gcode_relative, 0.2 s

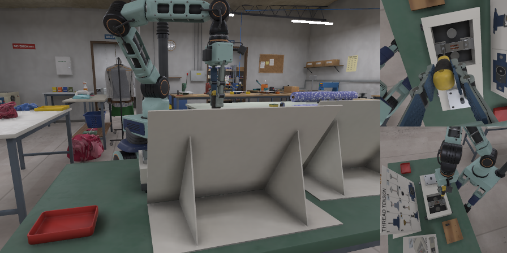R 448 -41 251, 0 -1 -100, 91 -41 1, 31. Base. Camera 960 -654 318, -71 68 -20, 69 72 0

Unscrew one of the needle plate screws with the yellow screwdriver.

G91 G1 X0.3 Y0.7 Z-0.3 A0.1 B-0.1 C-25.4 S0.2
